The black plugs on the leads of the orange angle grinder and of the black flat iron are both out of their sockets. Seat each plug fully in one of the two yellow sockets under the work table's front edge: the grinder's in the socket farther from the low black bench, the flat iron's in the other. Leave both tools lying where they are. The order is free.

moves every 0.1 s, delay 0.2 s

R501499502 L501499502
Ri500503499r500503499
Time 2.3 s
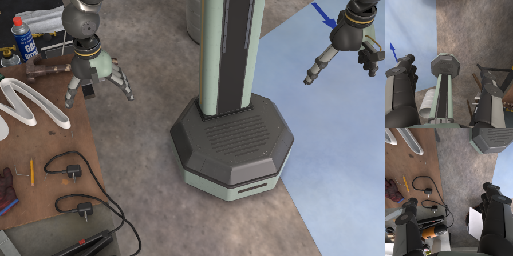C551 R437704441499600501595500530126t500425645i523574647m500574647r477574647e423608510 L580679437500600500405500470126t500576645i523426647m500426647r477426647e613599507

Ri500511495r500511495
Ri500517491r500517491
Ri500519489r500519489
Ri500514491r500514491
Ri500512491r500512491
Ri500509493r500509493
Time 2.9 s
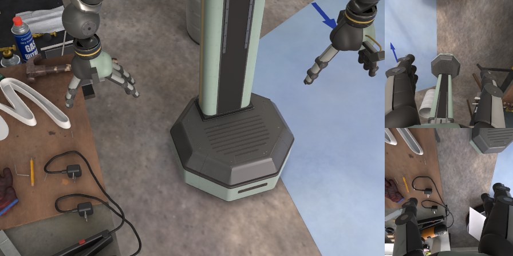C551 R437704441500600501595500530126t500425645i523591638m500574647r477591638e423608510 L580679437500600500405500469126t500576645i523426647m500426647r477426647e613599507

hold
Ri500504497r500504497
R500496501 L500497501
R500491501e501492498 L500492501e498494498
R501483501e500484497 L501484502e499485498
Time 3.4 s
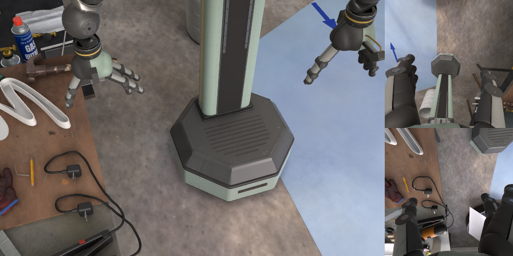C551 R437704441500600501595500530126t500424645i523602629m500574647r477602629e423608510 L580678437500600500405500470126t500576645i523426647m500426647r477426647e613599507

R501477502e500479498 L501477502e498479499
R501472502e502477499 L501473502e496478500
R500473502e502477499 L501474502e495479500
R501477501e501479498 L501477502e497480499
R501479502e500480497 L501479502e497481498
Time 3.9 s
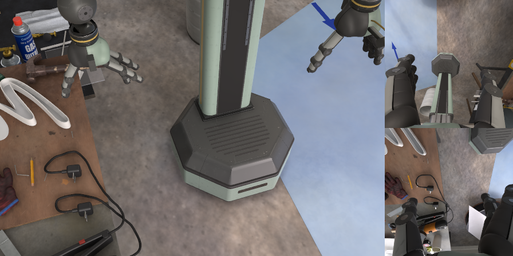C551 R437693440500600501595500530126t500424645i523603629m500574647r477603629e423600511 L580668437500600500405500469126t500576645i523426647m500426647r477426647e612591507

R501479501e500480497 L501479501e498481498
R500479502e501480498 L500479501e498481498
R500478502e501479498 L500479502e497480499
R501480502e500481497 L501481502e499481498
R501487502e499486496 L501488502e501486497
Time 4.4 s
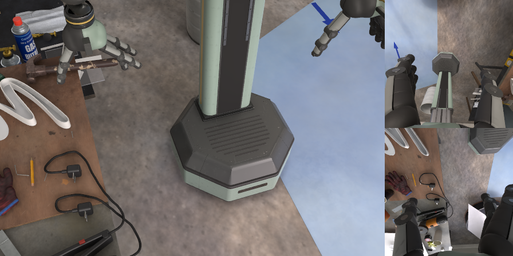C551 R437681441499600501595500530126t500424645i523603629m500574647r477603629e423588511 L579656436500600500405500469126t500576645i523426647m500426647r477426647e612579507

L501495502
hold
hold
hold
hold
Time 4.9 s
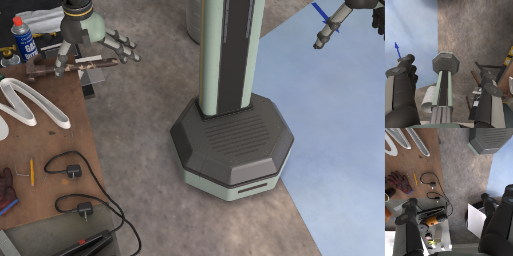C551 R437678441500600501595500530126t500424645i523603629m500574647r477603629e423582510 L580652437500600500405500470126t500576645i523426647m500426647r477426647e613573507

R500503492500506497500t500502500m500498500
R500509481500512493500t500506500m500494500
R499516472500518490500t500509500m500491500
R499519466499521488500t500511500m500490500
R499522462498525486500t500510500m500490500
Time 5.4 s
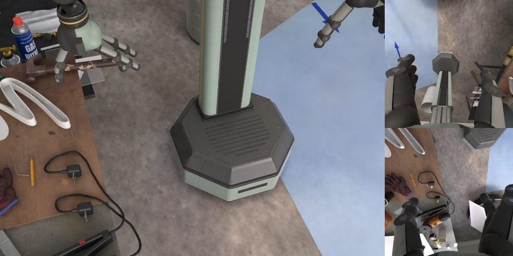C551 R437680435506600501598494519124t500428645i523603629m500570647r477603629e422585507 L580652437500600500405500469126t500576645i523426647m500426647r477426647e613573507

R498523462498527485500t500508500m500489500
R496523465497529484500t500506499m500489499
R495522469496530483500t500506499m500489499
R492521474496530483500t500506500m500489500
R489519481496529485500t500507500m500489500
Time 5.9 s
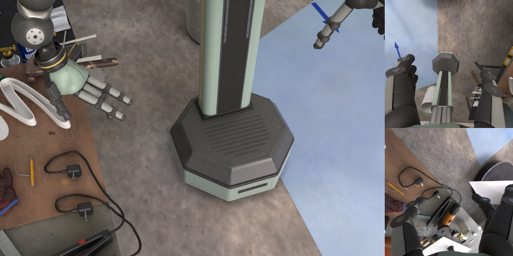C551 R436693414531594488590467471095t500441645i523603629m500553647r477603629e418602497 L580652436500600500405500470126t500576645i523426647m500426647r477426647e613573507

R488516489497526487500t500508500m500489500
R490513495497523488500t500509500m500488500e488569516
R492512499498521489500t500509500m500495500e497578517
R489517506499523487500t500509500m500495500e501571521
R488516508499525486500t500509500m500496500e502554527
